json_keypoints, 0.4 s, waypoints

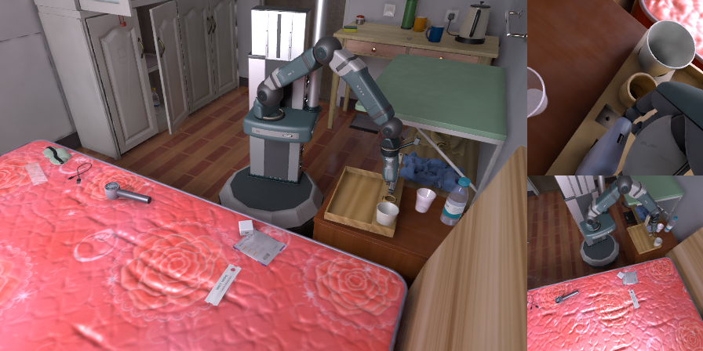R 259 553 105, -54 26 -80, 81 -11 -58, 50, tips 14 4 124, 14 93 125, 6 45 63. Base. Camera 1474 367 906, -79 -22 -57, -27 96 1
{"arm": {"points": [323.8, 522.7, 201.6, 231.1, 557.2, 125.2, 287.7, 549.4, 85.0], "thumb": [13.9, 3.7, 124.5], "index": [14.1, 92.7, 125.0], "middle": [6.3, 44.5, 63.1]}, "base": [0.0, 0.0, 0.000]}

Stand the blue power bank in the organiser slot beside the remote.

{"arm": {"points": [320.3, 515.5, 186.3, 228.0, 551.2, 110.1, 283.9, 543.1, 70.0], "thumb": [14.1, 3.4, 124.4], "index": [14.1, 91.3, 125.2], "middle": [6.3, 44.0, 68.5]}, "base": [-0.4, 0.0, 0.000]}
